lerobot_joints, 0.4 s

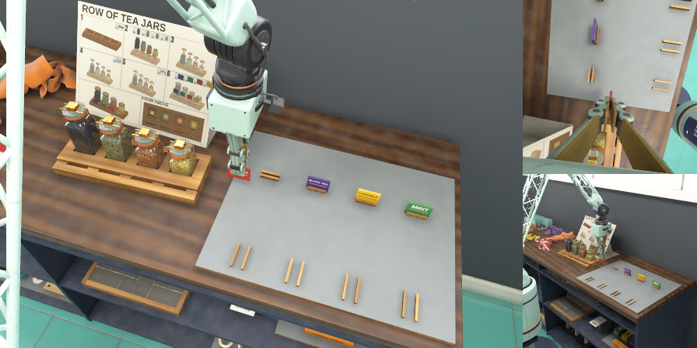R joints 16 22 123 1 35 -107, 607 -161 941, 2 1 -100, -100 -1 -2, 3. Torso joints 22. Base. Camera 50 -351 1656, 60 15 -78, 29 -96 4
{"j1.pos": 15.9, "j2.pos": 21.9, "j3.pos": 122.6, "j4.pos": 1.0, "j5.pos": 34.7, "j6.pos": -107.2, "grip.pos": 2, "t1.pos": 22.1, "forward.pos": 0.0, "left.pos": 0.0, "turn_left.pos": 0.0}

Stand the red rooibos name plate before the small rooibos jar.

{"j1.pos": 9.5, "j2.pos": 18.3, "j3.pos": 129.9, "j4.pos": 5.8, "j5.pos": 32.7, "j6.pos": -106.2, "grip.pos": 0, "t1.pos": 22.1, "forward.pos": -0.1, "left.pos": 0.0, "turn_left.pos": 0.0}
